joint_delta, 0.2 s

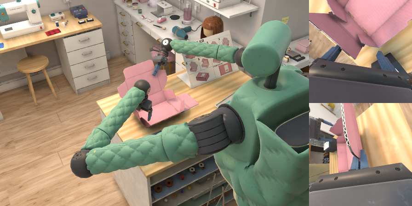R joints 74 20 -77 58 124 -80 -50, 937 20 174, -34 69 -63, 90 3 -44, 3. L joints 51 52 -60 120 59 -96 2, 682 247 122, 16 4 -99, -82 -54 -16, 103. Torso joints 749. Base. Camera -520 751 1251, 70 -35 -63, -48 -88 -4

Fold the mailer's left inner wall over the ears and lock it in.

R501503498507495510506497 L498513474533437516453505 B500500500
